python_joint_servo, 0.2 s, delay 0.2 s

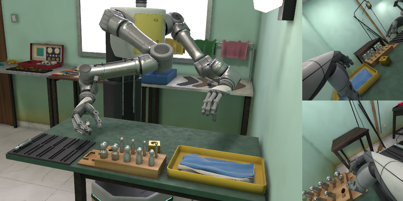R joints 72 6 128 120 -3 -78 -15, 460 -590 889, 84 8 -54, -3 -98 -19, 28, tips 15 28 134, 25 72 136, 7 73 135, -11 43 71. L joints 53 1 -34 65 69 -46 -39, 716 -213 928, 13 -48 -87, -24 84 -49, 93, tips 10 4 133, 25 -106 136, 6 -106 136, -11 -107 132. Torso joints 769. Base. Camera 1356 -1152 1303, -69 66 -28, 69 73 2
right.servo_j([1.261, 0.107, 2.229, 2.096, -0.051, -1.366, -0.258])
right.gripper.move(0.028)
right.move_thumb(0.015, 0.028, 0.134)
right.move_index(0.025, 0.072, 0.136)
right.move_middle(0.007, 0.073, 0.135)
right.move_ring(-0.011, 0.043, 0.071)
left.servo_j([0.923, 0.019, -0.595, 1.131, 1.210, -0.797, -0.677])
left.gripper.move(0.093)
left.move_thumb(0.010, 0.004, 0.133)
left.move_index(0.025, -0.106, 0.136)
left.move_middle(0.006, -0.106, 0.136)
left.move_ring(-0.011, -0.107, 0.132)
torso.move(0.769)
base.move(0.000, 0.000, 0.000)

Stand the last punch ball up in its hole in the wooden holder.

right.servo_j([1.349, 0.168, 2.174, 2.063, -0.438, -1.180, -0.150])
right.move_index(0.025, 0.073, 0.136)
left.servo_j([0.923, 0.019, -0.595, 1.132, 1.209, -0.797, -0.676])
left.gripper.move(0.094)
